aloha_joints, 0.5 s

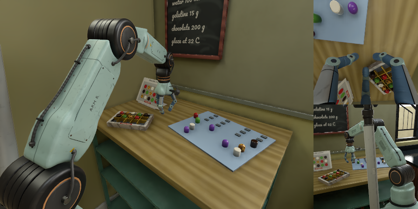R joints -19 28 75 -3 67 -125, 527 185 104, 0 0 -100, -82 57 0, 40, tips 0 -28 147, 24 14 147, -24 14 147. Torso joints 232. Base. Camera -34 -344 454, 64 67 -39, 71 -70 -3
[-0.338, 0.486, 1.317, -0.058, 1.175, -2.179, 0.28, 0.000, -0.028, 0.147, 0.024, 0.014, 0.147, -0.024, 0.014, 0.147, 0.232, 0.000, 0.000, 0.000]

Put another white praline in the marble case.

[-0.133, 0.589, 1.170, -0.024, 1.213, -2.431, 0.28, 0.000, -0.028, 0.147, 0.024, 0.014, 0.147, -0.024, 0.014, 0.147, 0.232, 0.000, 0.000, 0.000]
